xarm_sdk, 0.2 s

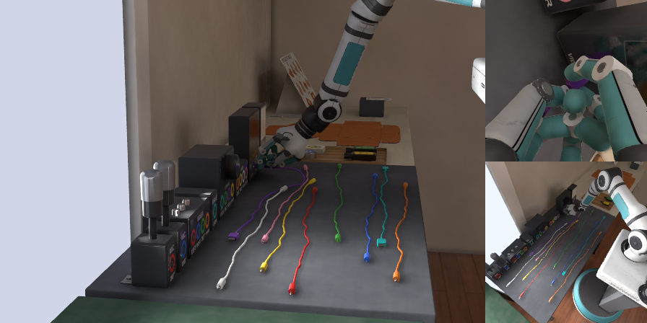R 697 -314 38, 69 -7 -72, 14 -96 22, 19, tips 0 14 125, 16 -10 144, 8 18 145, 16 -10 104, 22 8 81. Base. Camera 361 1780 519, 19 -96 -21, -98 -19 0
arm.set_servo_cartesian([697.1, -314.1, 37.7, 162.8, -40.9, 19.6])
arm.set_gripper_position(100)
arm.move_thumb(0.0, 13.7, 125.0)
arm.move_index(15.8, -10.4, 144.1)
arm.move_middle(8.0, 18.0, 145.0)
arm.move_ring(15.7, -10.1, 104.4)
arm.move_little(21.9, 7.7, 80.7)
base.move(0.0, 0.0, 0.0)

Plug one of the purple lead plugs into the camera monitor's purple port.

arm.set_servo_cartesian([706.8, -314.5, 39.7, 162.7, -40.9, 19.7])
arm.set_gripper_position(129)
arm.move_thumb(0.0, 27.9, 101.9)
arm.move_index(10.3, 2.7, 139.4)
arm.move_middle(10.2, 3.6, 139.8)
arm.move_ring(12.3, -17.6, 94.3)
arm.move_little(19.7, 6.0, 93.3)
